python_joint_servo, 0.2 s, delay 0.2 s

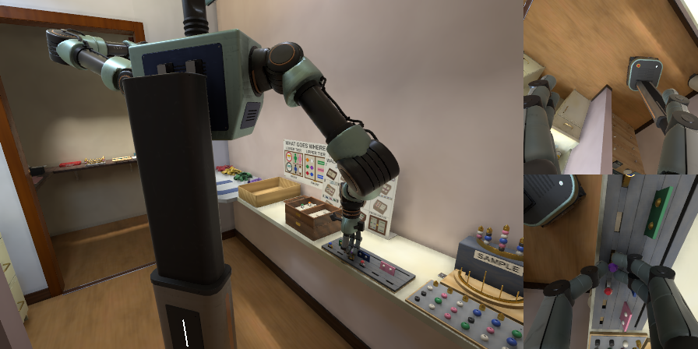R joints -33 38 100 32 -64 37, 247 -424 49, 4 -3 -100, 88 -48 5, 4, tips 0 -11 145, 12 9 147, -12 11 146. L joints 12 115 104 -63 96 -78, 385 488 612, 0 0 -100, 0 -100 0, 126, tips 0 75 145, 12 -74 147, -12 -74 147. Torso joints 935. Base. Camera -590 -383 569, 91 31 -26, 31 -95 -5
right.servo_j([-0.570, 0.660, 1.754, 0.558, -1.109, 0.643])
right.gripper.move(0.004)
right.move_thumb(0.000, -0.011, 0.145)
right.move_index(0.012, 0.009, 0.147)
right.move_middle(-0.012, 0.011, 0.146)
left.servo_j([0.201, 2.007, 1.807, -1.103, 1.669, -1.356])
left.gripper.move(0.126)
left.move_thumb(0.000, 0.075, 0.145)
left.move_index(0.012, -0.074, 0.147)
left.move_middle(-0.012, -0.074, 0.147)
torso.move(0.935)
base.move(0.000, 0.000, 0.000)

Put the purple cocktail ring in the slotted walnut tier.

right.servo_j([-0.542, 0.732, 1.939, 0.588, -1.282, 0.764])
right.gripper.move(0.000)
right.move_thumb(0.000, -0.008, 0.144)
right.move_index(0.012, 0.006, 0.145)
right.move_middle(-0.012, 0.008, 0.145)
left.servo_j([0.199, 2.008, 1.804, -1.102, 1.667, -1.358])
